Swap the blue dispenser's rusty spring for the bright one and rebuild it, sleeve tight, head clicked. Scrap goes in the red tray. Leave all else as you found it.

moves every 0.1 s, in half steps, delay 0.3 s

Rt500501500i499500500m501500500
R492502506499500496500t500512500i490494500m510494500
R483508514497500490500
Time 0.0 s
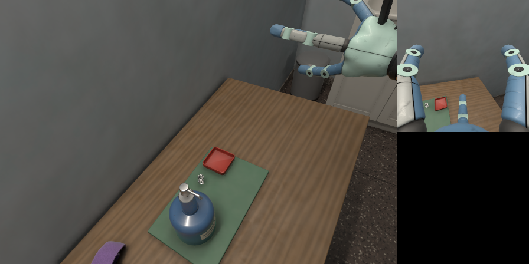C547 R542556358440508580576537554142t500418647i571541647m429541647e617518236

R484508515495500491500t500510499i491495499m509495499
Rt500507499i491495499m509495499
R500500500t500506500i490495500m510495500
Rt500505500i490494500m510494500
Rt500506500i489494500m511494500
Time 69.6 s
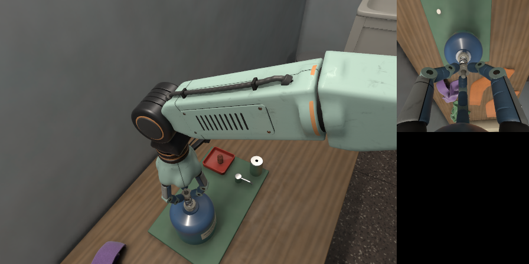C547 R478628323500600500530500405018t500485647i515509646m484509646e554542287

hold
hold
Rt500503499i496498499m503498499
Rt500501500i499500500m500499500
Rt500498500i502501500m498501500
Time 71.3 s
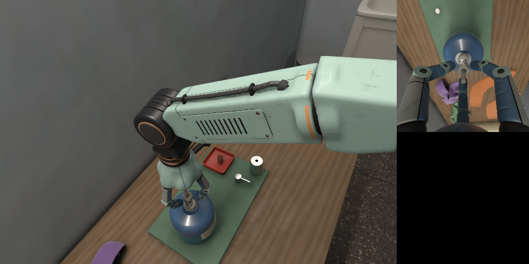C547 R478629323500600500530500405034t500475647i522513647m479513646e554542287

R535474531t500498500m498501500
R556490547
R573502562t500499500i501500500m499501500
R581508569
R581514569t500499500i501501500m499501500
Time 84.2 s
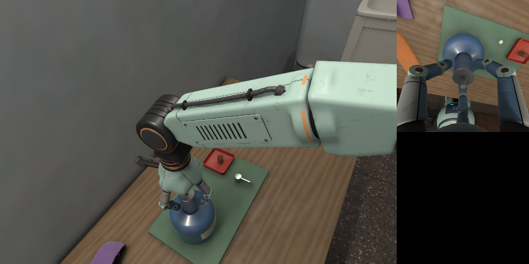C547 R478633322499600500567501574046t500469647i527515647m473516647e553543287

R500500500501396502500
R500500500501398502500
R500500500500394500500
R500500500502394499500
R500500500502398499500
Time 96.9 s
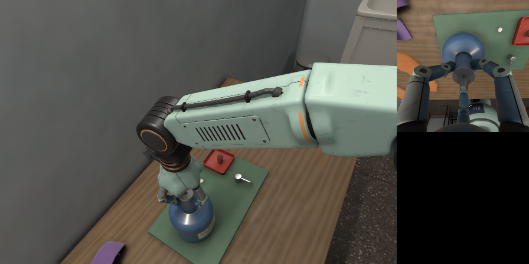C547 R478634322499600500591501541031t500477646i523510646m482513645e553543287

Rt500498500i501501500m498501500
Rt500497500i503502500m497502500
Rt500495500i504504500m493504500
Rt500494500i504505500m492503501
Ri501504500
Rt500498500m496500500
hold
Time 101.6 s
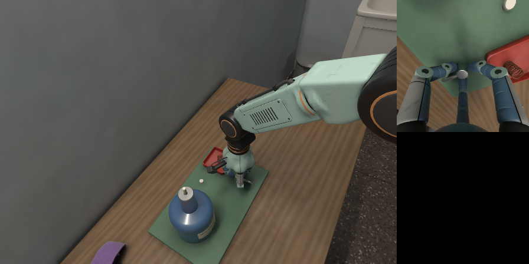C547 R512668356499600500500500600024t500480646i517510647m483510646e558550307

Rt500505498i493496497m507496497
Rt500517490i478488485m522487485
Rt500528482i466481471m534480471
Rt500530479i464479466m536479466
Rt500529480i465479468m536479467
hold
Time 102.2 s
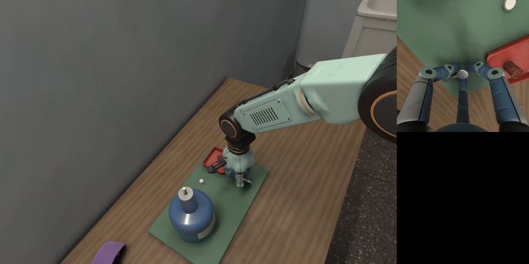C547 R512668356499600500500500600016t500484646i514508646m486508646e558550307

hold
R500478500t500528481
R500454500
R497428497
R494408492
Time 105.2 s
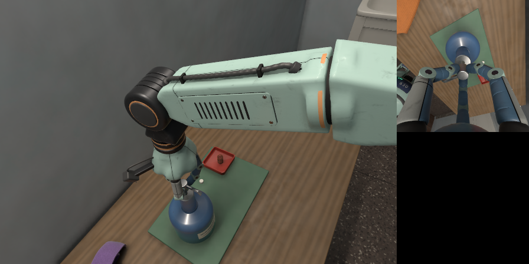C547 R478621323499600500498500600014t500485645i513508645m486508646e555541287

hold
R500514500
hold
hold
R500504500
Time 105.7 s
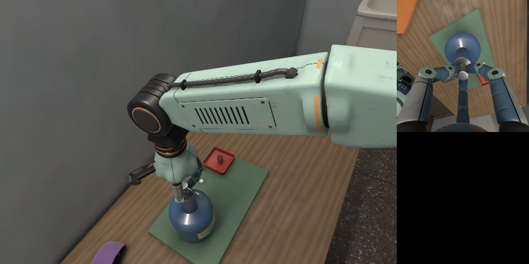C547 R478623323499600500498500600014t500485645i513508645m486509646e555542287

R500498500
R500496500
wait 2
Rt500515492i480489487m521487486
Rt500499500i499500500m501500500
Rt500498500i502501500m498501500
Rt500496500i503502500m497502500
Rt500494500i506503500m495503500
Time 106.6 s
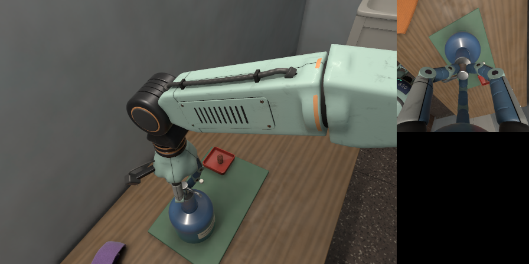C547 R478623323500600500498500600015t500485645i513508645m486508646e555542287

Rt500493501i507503500m494503500
Rt500496501i505502500m496502500
Rt500498501i503501501
hold
hold
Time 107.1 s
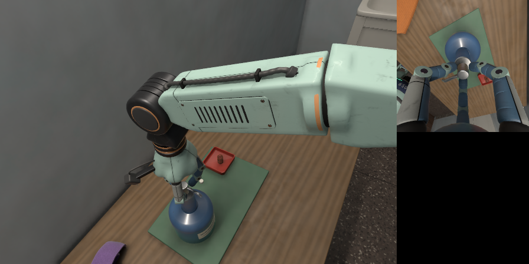C547 R478622323499600500498500600029t500478646i519511646m481512646e555542287

R500482500t500495500i504502500m495502500
R503462500t500494500i505503500m494503500
R507452499503500503500t500489500i509505500m491505500
R513452494505500509500t500495500i504503500m496503500
R524456488508500517500t500489500i509506500m490506500
R536464484514500524500t500495500i505503500m495503500
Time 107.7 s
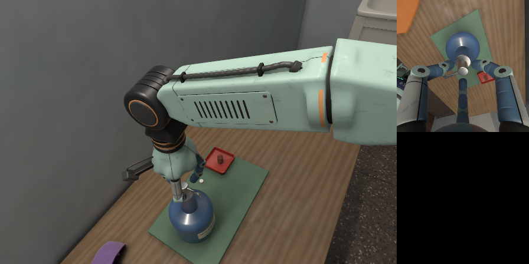C547 R478618323499600500498500600040t500472647i525514647m476514646e556541286

R543470481515500529500t500489500i510506500m490506500
R545476479517500530500t500496500i505502500m496502500
R545482482517500530500t500491500i509505500m491505500
R546486481515500532500t500495500i505502500m495503500
R543486481512500531500t500491500i508505500m492505500
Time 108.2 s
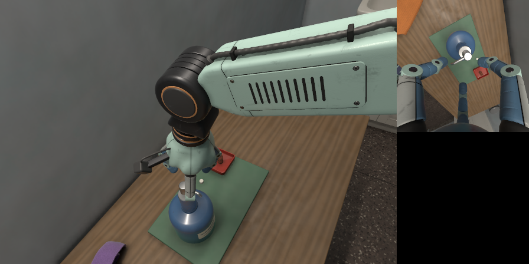C547 R485608320482598510499490599065t500459647i535520647m465520646e573527278

R543486481512500531500t500495500i504503500m496502500
R545488482512500531500t500492500i507504500m492504500
R545488482514500530500t500495500m495503500
R542488482514500530500t500492500i507504500m493504500
R540490483513500528500t500495500
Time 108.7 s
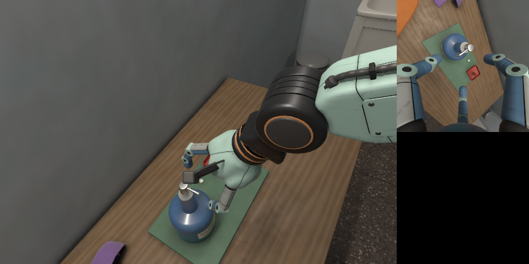C547 R496603315454586523504476597087t500448647i545526647m456526646e598517266

R533492487509500524500t500495500i505503499m495503500
R522494490505500516500t500497500
R510498497503500507500
hold
hold
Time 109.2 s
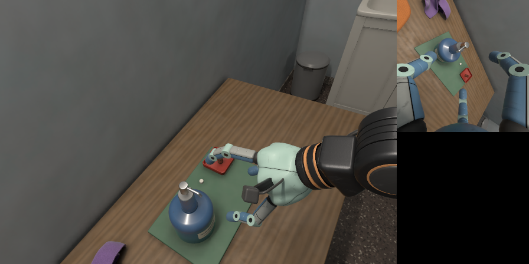C547 R506600310433567532512467594105t500439647i553530647m448530647e616515258

R500500500
hold
hold
hold
hold
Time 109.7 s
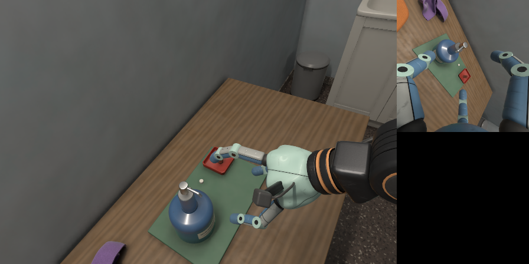C547 R507600310431564533513466593109t500437647i554531646m446531647e618515257

hold
hold
hold
hold
hold
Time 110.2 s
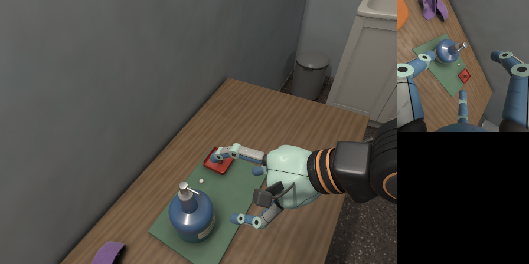C547 R507599310431564533513466593109t500437647i554531646m446531647e618515257

done
